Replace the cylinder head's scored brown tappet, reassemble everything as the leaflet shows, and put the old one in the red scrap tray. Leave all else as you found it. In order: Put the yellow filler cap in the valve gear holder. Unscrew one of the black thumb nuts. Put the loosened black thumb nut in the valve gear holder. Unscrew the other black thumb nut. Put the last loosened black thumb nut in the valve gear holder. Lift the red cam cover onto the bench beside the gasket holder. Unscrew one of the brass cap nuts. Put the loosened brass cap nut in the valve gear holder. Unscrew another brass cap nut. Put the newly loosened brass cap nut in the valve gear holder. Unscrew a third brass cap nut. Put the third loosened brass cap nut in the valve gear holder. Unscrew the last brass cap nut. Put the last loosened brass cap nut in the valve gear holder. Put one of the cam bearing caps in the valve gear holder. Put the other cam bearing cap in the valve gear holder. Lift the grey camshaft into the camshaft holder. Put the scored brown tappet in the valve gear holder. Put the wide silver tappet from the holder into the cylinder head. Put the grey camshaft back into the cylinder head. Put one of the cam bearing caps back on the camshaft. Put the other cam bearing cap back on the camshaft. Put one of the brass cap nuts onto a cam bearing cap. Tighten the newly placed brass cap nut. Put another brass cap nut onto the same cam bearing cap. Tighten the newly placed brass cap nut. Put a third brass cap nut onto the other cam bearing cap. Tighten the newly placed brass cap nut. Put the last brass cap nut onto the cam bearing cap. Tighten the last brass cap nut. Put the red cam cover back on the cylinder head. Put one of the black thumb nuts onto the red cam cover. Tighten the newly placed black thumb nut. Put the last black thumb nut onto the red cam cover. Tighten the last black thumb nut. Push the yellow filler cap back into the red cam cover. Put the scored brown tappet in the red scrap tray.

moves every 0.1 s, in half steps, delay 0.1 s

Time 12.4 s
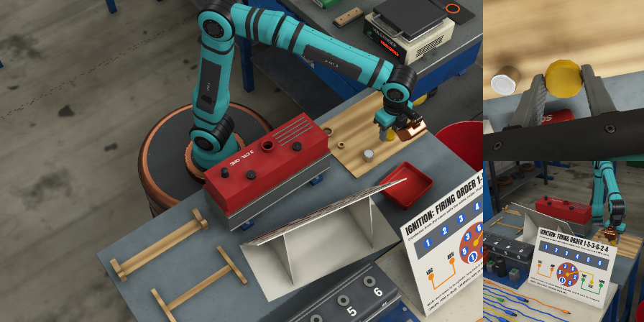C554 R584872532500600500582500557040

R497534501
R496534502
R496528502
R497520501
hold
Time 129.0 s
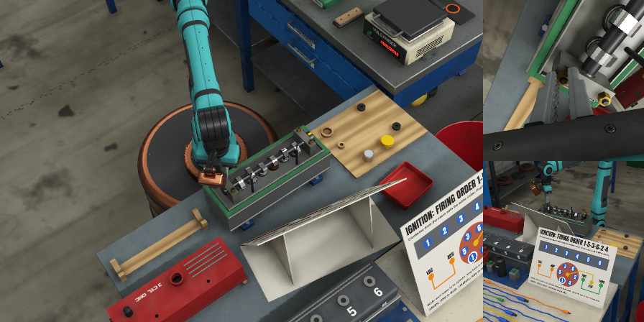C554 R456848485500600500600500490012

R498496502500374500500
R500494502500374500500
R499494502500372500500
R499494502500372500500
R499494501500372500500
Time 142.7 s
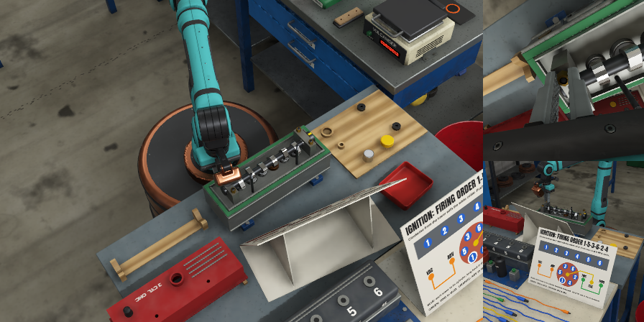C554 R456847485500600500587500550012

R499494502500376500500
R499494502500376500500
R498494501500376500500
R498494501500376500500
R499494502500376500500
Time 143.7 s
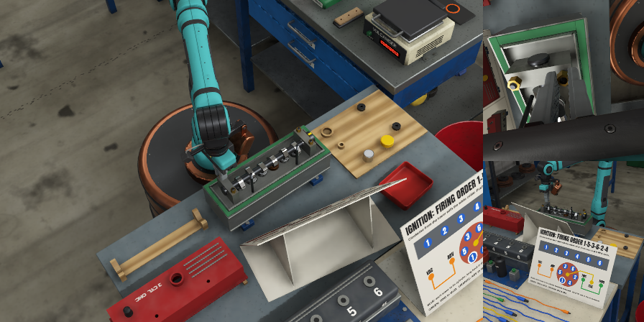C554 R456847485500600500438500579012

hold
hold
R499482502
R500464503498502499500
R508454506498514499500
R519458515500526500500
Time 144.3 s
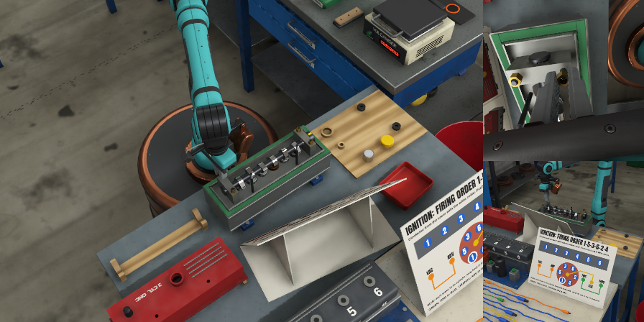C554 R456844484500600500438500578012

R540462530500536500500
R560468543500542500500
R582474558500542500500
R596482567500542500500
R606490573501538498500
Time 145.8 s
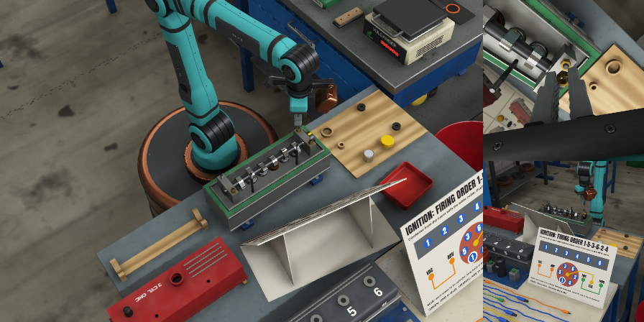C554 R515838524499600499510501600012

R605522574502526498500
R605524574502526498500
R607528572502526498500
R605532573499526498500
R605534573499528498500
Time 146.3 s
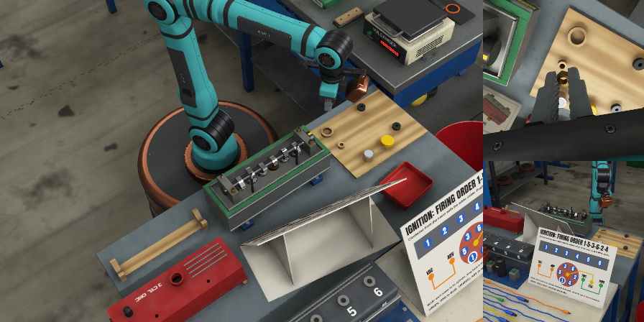C554 R539844541499600500530501595012

R603536573501528497500
R604540572501530497500
R600546570502532499500
R598552570502534499500
R596560566502536499500
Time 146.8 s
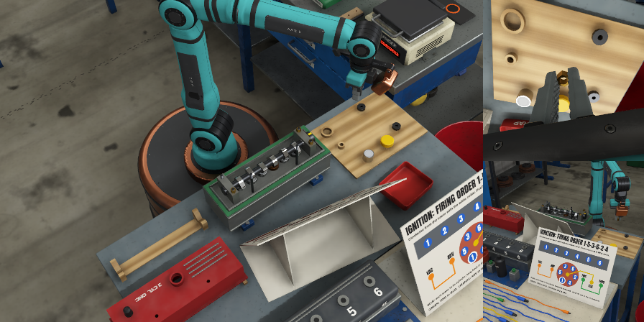C554 R563852557499600499552501586012

R590566562501538497500
R575574551500542497500
R557576541500542497500
R535566524501534499500
R518552513500524500500
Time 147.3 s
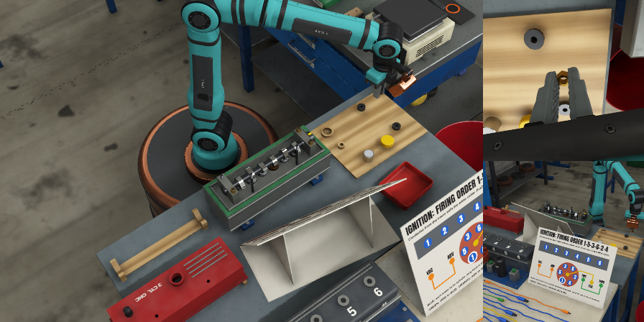C554 R582868570500600500575500566012

R505528504500514500500
hold
hold
hold
hold
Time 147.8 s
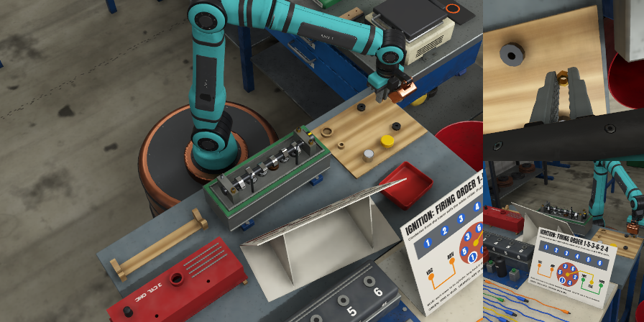C554 R584875572500600500582500557012

hold
R496498499
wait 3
R498510499
R498524499
R497534501
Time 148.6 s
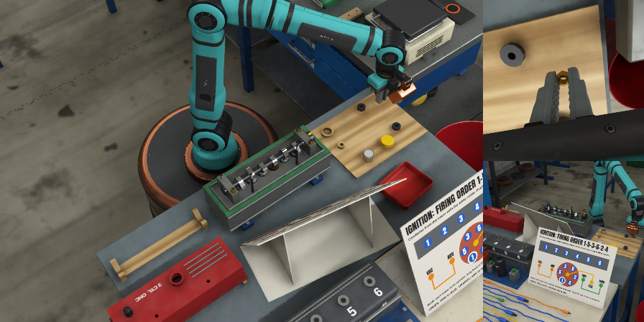C554 R584877571500600500582500557012

R497532501
R497524501
R497518501
R497510501
hold
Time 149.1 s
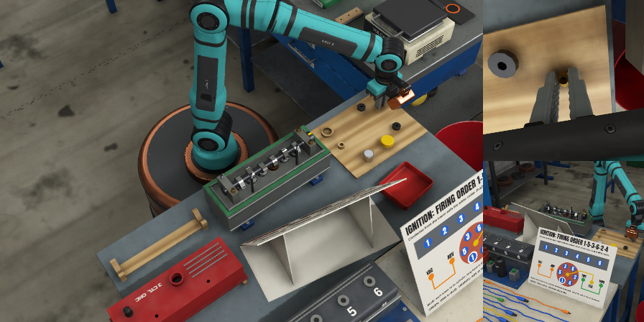C554 R584883571500600500582500557012

hold
R497500501501500498514
R497500501501500498512
hold
hold
hold
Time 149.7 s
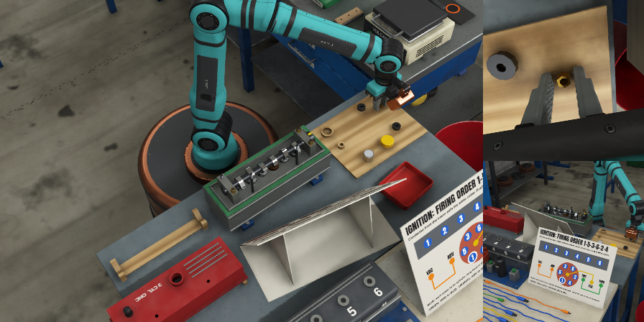C554 R584883571500600500582500557024

hold
R497482501498502499500
R497468501498506499500
R494460498500518500500
R492464494500532500500
R486466489500540500500
R479464484500542500500
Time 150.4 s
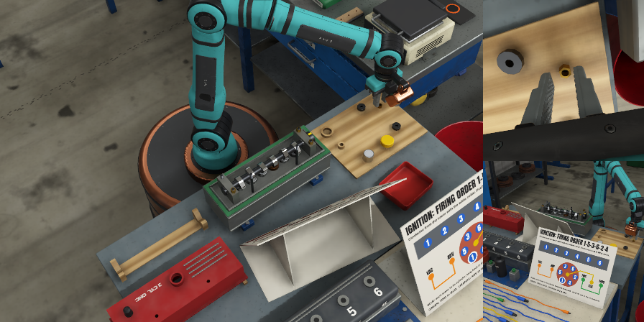C554 R584878571500600500588500548024

R470460479500544500500
R465460474500544500500
R457458468500544500500
R453456465500544502500
R448454459500544502500
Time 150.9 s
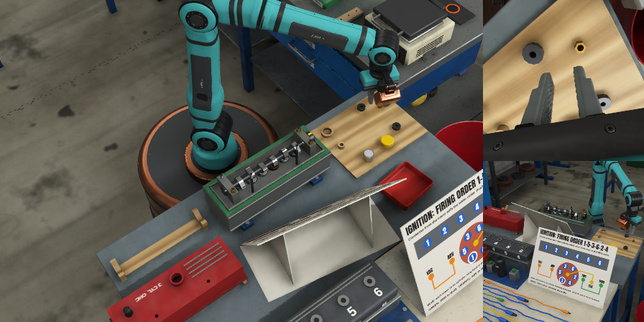C554 R577870566501600500599500515024

R444454455500544500504
R439454451500544500500
R433452448500544500497
R430452444498544500500
R427452443498544500500
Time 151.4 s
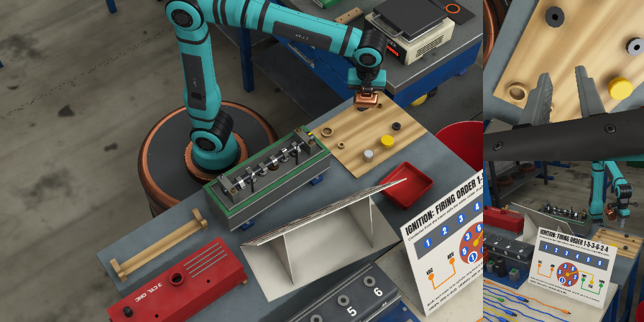C554 R565860555500600500598500480025

R423452440499544502500
R420452437501542502500
R417452434500542500500
R416454433500544500500
R415454433498544501500
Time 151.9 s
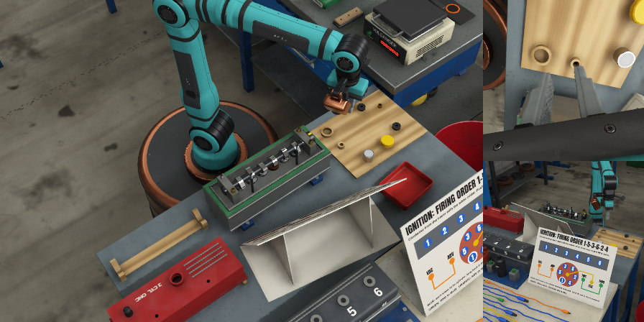C554 R546848540500600501584500445025

R414456431498544501500
R413456429498544501500
R410458428499544501500
R411460429499544501500
R412462428499544502500
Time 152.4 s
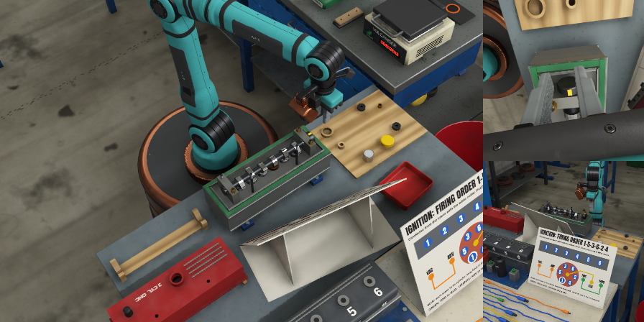C554 R528839526501600500562500422025

R412464427499544502500
R412466428499544502500
R412470430499544502500
R413472432499544502500
R415474432499544502500
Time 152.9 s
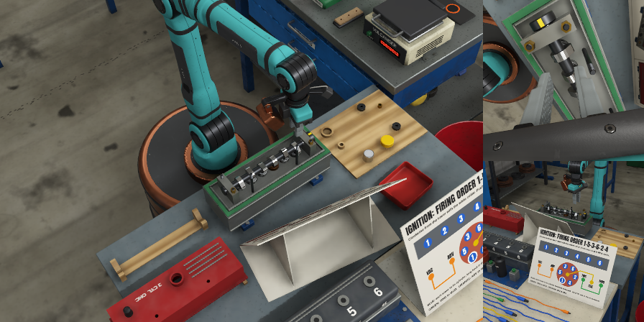C554 R507831508501600501528500404025

R418478434500544502500
R420482435498542502500
R424486438498542502500
R426490441498544502500
R430492442500544502500
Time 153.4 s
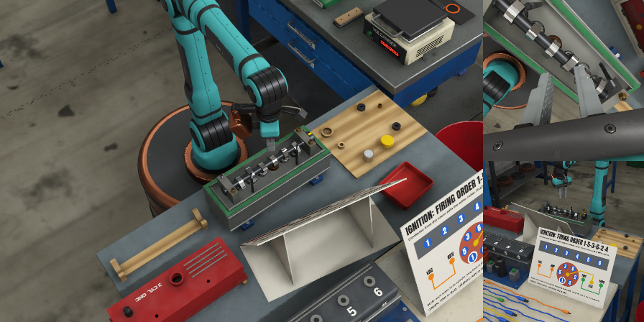C554 R490827494501600500497500400025

R432496446500544502500
R439502450500544500500
R443508454498544500500
R447510458498544501500
R453516463499544503500
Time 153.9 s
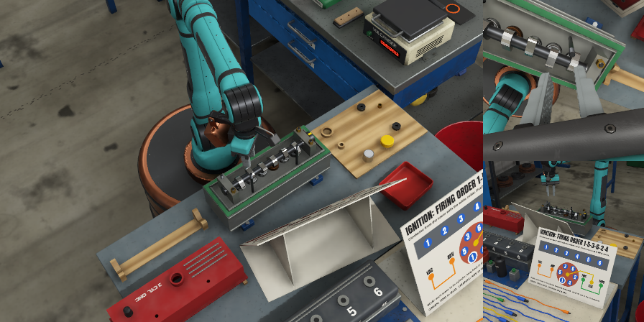C554 R476827482501600501463501407025

R457520467499544503500
R464528474500544500500
R471532479500544500500
R478538484500544500500
R484540488499540501500
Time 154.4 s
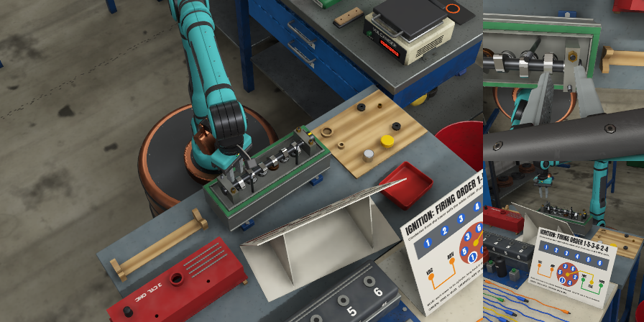C554 R466833474501600500433501426025

R490538496499532501500
R496530499499522502500
R499518502500514500500
hold
hold
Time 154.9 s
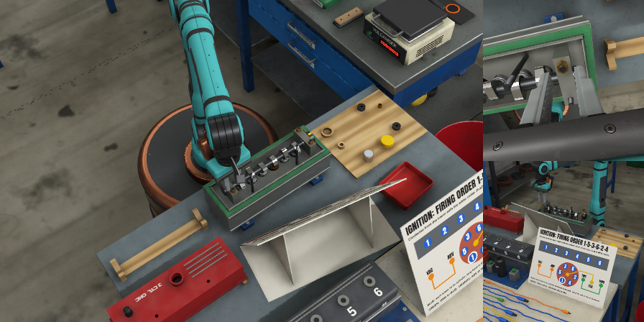C554 R464841472500600500417500444025

hold
hold
hold
R501498506
hold
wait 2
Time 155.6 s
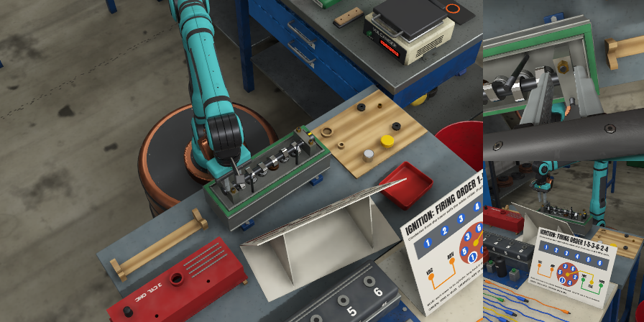C554 R464841473500600500417500444025

R501508503
R501520503500502500500
R501530503
R501532503
R501524503
R501514503
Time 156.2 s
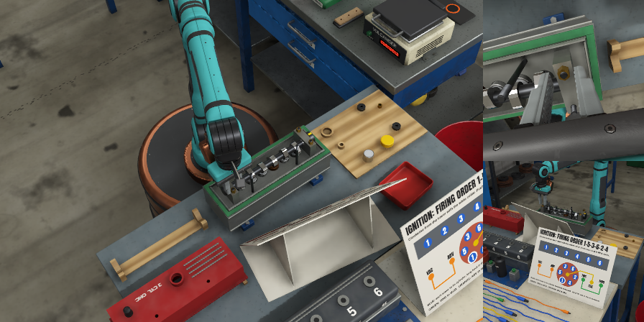C554 R464847473500600500416500445025

hold
hold
R499498502500500500475
hold
hold
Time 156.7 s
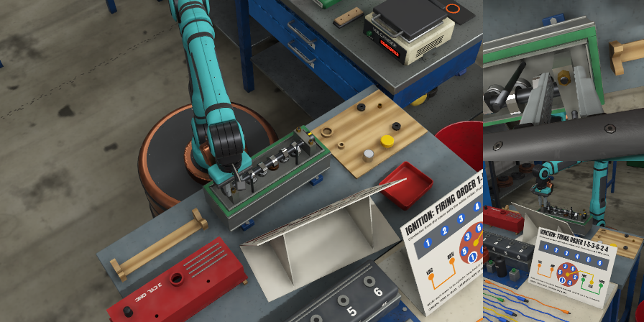C554 R464848473500600500416500445013

hold
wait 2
R501496503500454500500
R501496503500408500500
R500496503500376500500
R501496501500372500500
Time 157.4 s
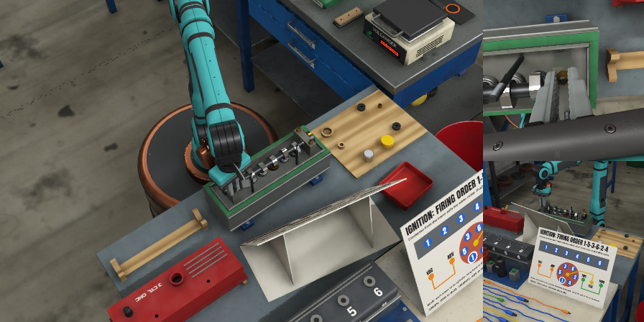C554 R464848473500600500433500426012

R502496503499370498500
R501496504499370498500
R501496504500370500500
R502496504500370500500
R501496502500370500500
